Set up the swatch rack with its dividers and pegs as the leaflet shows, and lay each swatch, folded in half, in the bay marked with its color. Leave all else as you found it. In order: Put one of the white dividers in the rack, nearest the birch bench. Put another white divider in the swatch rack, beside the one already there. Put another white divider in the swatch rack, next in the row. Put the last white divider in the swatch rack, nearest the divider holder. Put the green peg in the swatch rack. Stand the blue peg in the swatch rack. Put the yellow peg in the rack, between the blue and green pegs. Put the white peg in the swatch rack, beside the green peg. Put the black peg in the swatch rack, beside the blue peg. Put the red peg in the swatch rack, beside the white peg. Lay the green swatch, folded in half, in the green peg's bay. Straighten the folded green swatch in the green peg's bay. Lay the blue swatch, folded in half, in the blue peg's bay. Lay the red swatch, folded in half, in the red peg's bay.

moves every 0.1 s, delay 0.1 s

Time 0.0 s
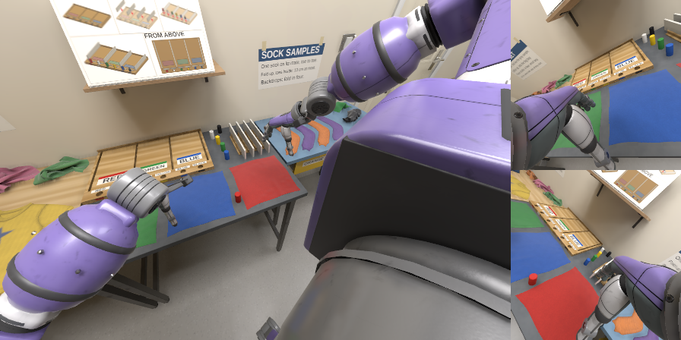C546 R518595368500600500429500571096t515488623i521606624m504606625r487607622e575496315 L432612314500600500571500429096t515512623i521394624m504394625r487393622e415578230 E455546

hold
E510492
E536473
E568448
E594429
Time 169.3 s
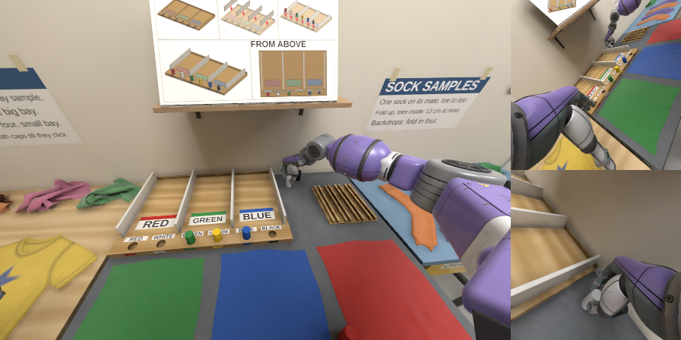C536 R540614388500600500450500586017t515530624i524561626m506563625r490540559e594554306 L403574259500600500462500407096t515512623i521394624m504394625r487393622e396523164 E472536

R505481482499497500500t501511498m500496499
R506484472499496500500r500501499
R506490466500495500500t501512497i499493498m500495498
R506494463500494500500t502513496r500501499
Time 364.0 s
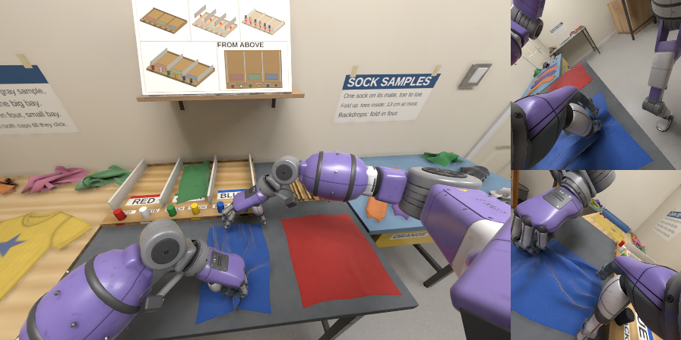C536 R490613332496600500401496490096t515488623i523606624m507607625r490540566e584557307 L484620288500600500400500495000t519450622i524435625m505449625r490457556e413585236 E472536

R481498498501500490500
R480499498501500491500
R480500498501500491500
R482503498501500491500
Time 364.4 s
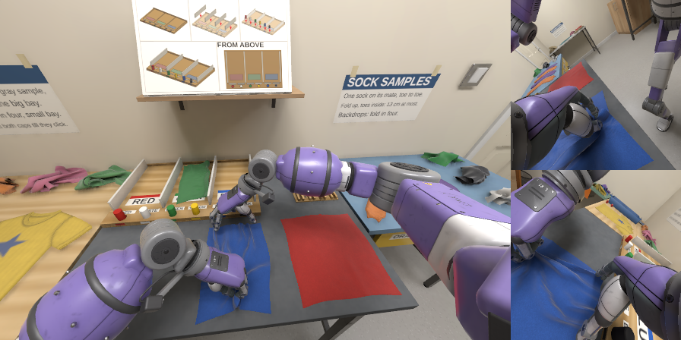C536 R482612331511599501401511490096t515488623i523606624m507607625r490540566e572558313 L484620288500600500400500495000t519450622i524435625m505449625r490457556e413585236 E472536

R484505499501500492500
R490509499501500495500e483499505
R496511499
R500507500
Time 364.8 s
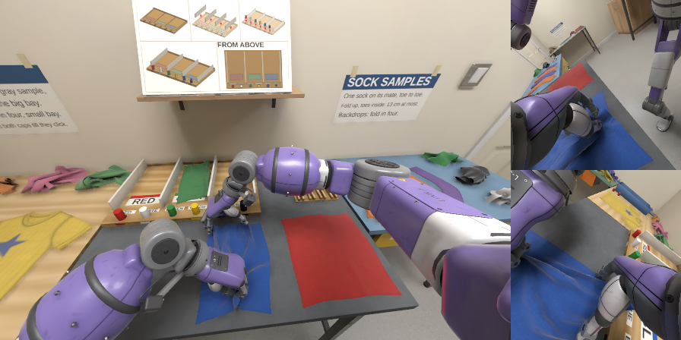C536 R477615331521598502403521491096t515488623i523606624m507607625r490540566e562559316 L484620288500600500400500495000t519450622i524435625m505449625r490457556e413585236 E472536

R500503500
hold
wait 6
R500501500
hold
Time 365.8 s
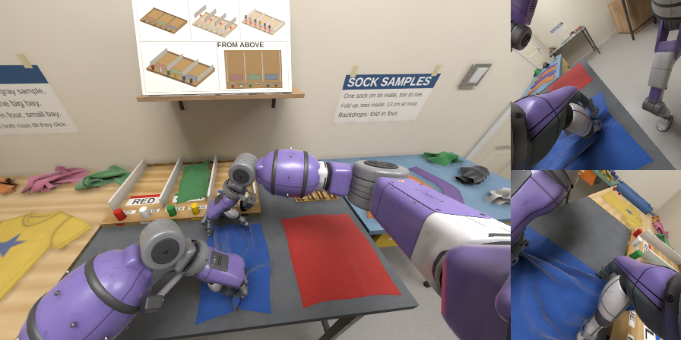C536 R476617331520598502403520491096t515488623i523606624m507607625r490540566e561559316 L484620288500600500400500495000t519450622i524435625m505449625r490457556e413585236 E472536

R500502500
R498502500
R496502500
R494501500
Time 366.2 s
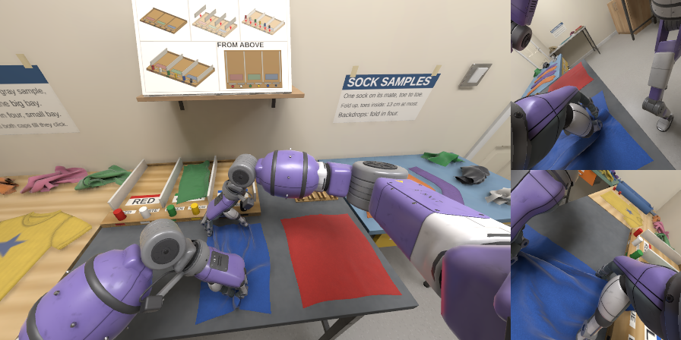C536 R476617331520598502403520491096t515488623i523606624m507605625r490540566e561559316 L484620288500600500400500495000t519450622i524435625m505449625r490457556e413585236 E472536

R493501500
R493502500m499503500
R493501500
R493501500m499505500
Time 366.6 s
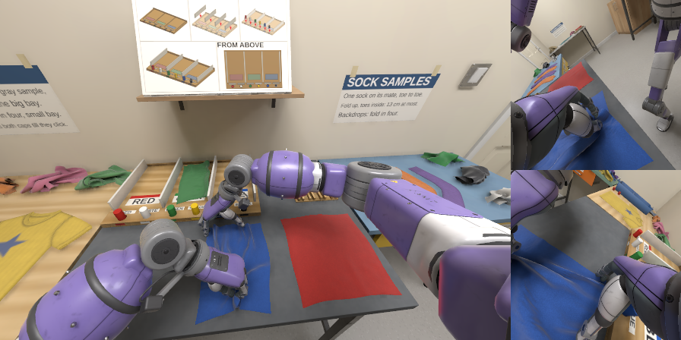C536 R473617331520598502402520491096t515488623i523606624m507602626r490540566e558560316 L484620288500600500400500495000t519450622i524435625m505449625r490457556e413585236 E472536

R493501500m499506499
R493501500m500507499
R493501500m500507499
R493501500m500507499
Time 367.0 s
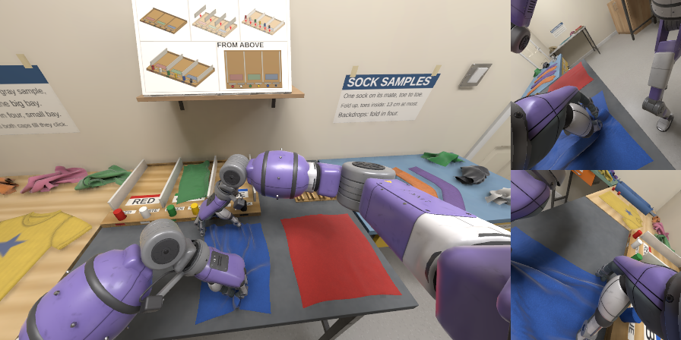C536 R470617331520598502402520491096t515488623i523606624m506604625r490540566e556560316 L484620288500600500400500495000t519450622i524435625m505449625r490457556e413585236 E472536

R493501500m500507499
R494501500
R493501500m500507499
R493501500
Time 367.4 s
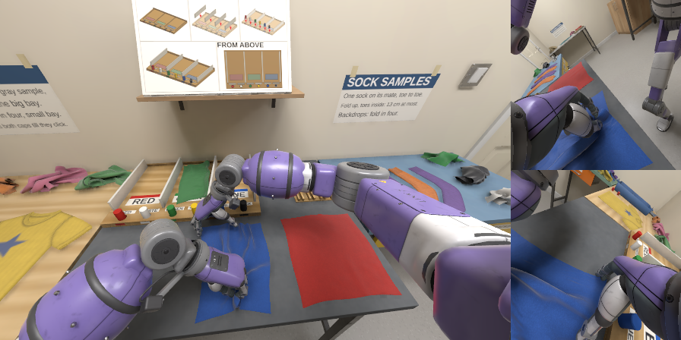C536 R468617331520598502402520491096t515488623i523606624m506605625r490540566e553561317 L484620288500600500400500495000t519450622i524435625m505449625r490457556e413585236 E472536

R493501500
R495501500
hold
hold
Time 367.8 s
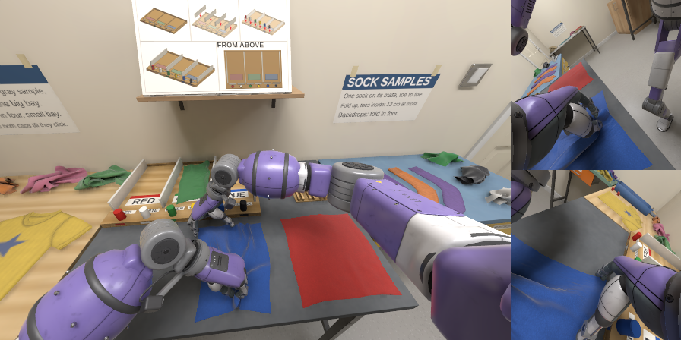C536 R465617331520598502402520491096t515488623i523606624m507607625r490540566e551561317 L484620288500600500400500495000t519450622i524435625m505449625r490457556e413585236 E472536

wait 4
R500496500m499505499
R501491500
R506488500500501502500m500499500
R514488500499502505500m500496501
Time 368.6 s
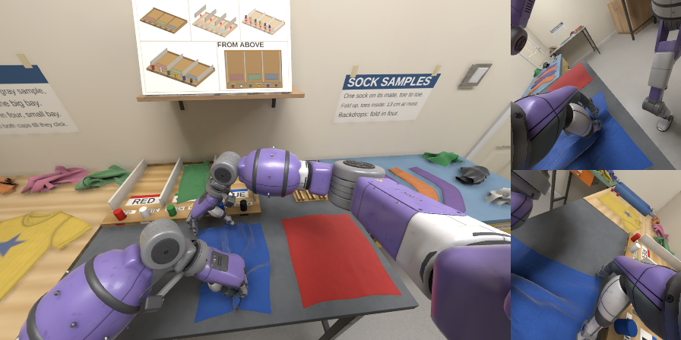C536 R466615331520598502402520491096t515488623i523606624m506611624r490540566e551560317 L484620288500600500400500495000t519450622i524435625m505449625r490457556e413585236 E472536

R521491501499502507500m500495501
R524496501499502507500
R524497501499502508500
R523498500499502508500
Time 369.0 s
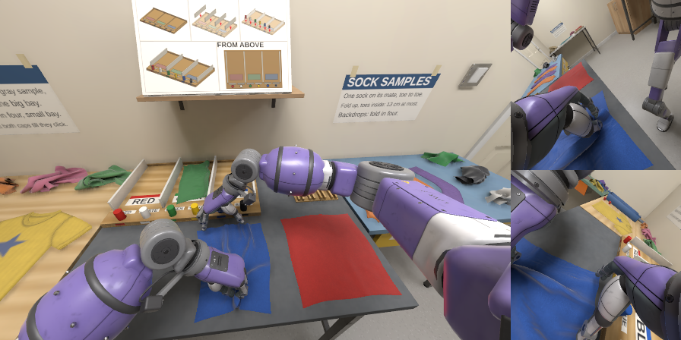C536 R474612331510600501401510494096t515488623i523606624m506607625r490540566e563559315 L484620288500600500400500495000t519450622i524435625m505449625r490457556e413585236 E472536

R520499501500501506500
R514499501500501504500
R507499501
R502500500499500501500
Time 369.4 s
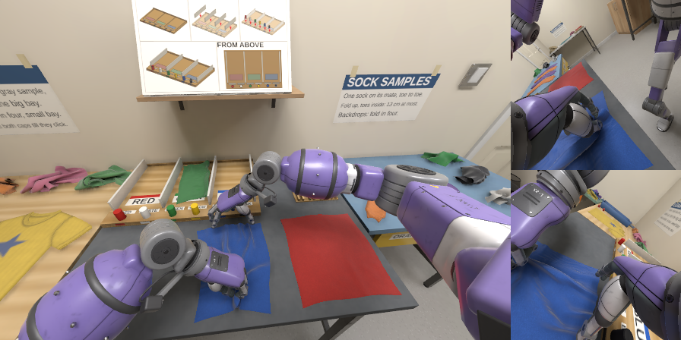C536 R482611331501600501400501496096t515488623i523606624m506606625r490540566e575559311 L484620288500600500400500495000t519450622i524435625m505449625r490457556e413585236 E472536

hold
hold
hold
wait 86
R504501500500500499500t500510502i501496501m500496500
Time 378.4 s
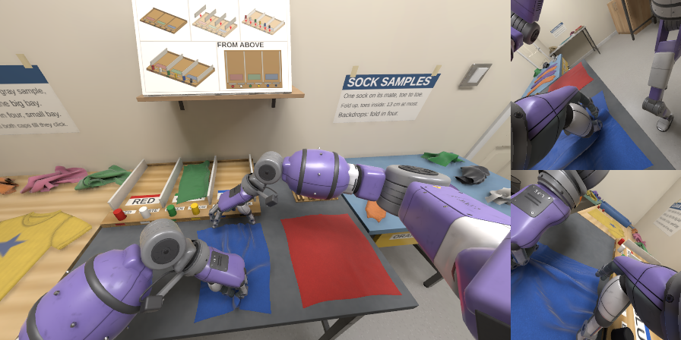C536 R482611331500600500400500496096t515488623i523606624m506606625r490540566e575559311 L484620288500600500400500495000t519450622i524435625m505449625r490457556e413585236 E472536

R509501500500500497500t500515502i501491501m500490500
R515501501500500496500t500516501i500488501m500488500
R519500502501500495500t500512500i500488500m500488500
R520500502501500494500t500511500i500489500m500488500
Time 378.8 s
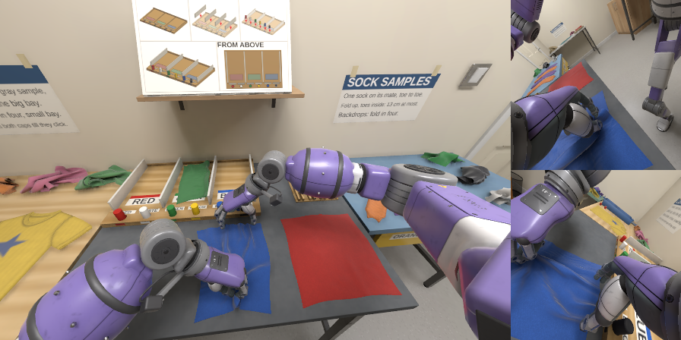C536 R487611331505600500400505496076t515504625i524594626m506596625r490540566e577558310 L484620288500600500400500495000t519450622i524435625m505449625r490457556e413585236 E472536

R520501501500500494500i500489500m500488500
R520501501500500494500t500507500i500501500m501500500
R521501502501500494500t500511499i499500500m501500500r500500499
R520501502501500494500t500501500i500496500m500496500r500500501
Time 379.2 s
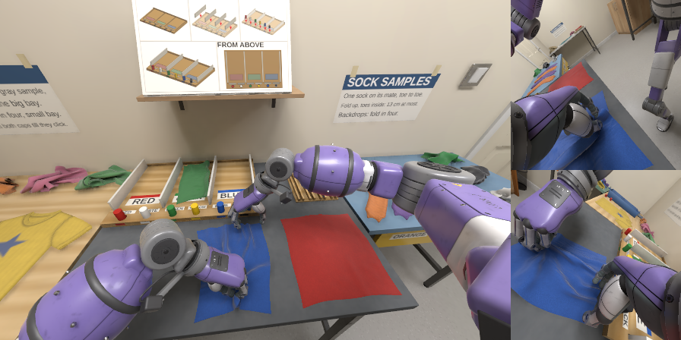C536 R496611332514599501401514496058t515514625i524586626m506586625r490540566e581556309 L484620288500600500400500495000t519450622i524435625m505449625r490457556e413585236 E472536

R520501501500500495500i500497500m500495500e509491497
R520503501500500496500i500497500m500495500r500500501
R519504502i500498500
R515506501
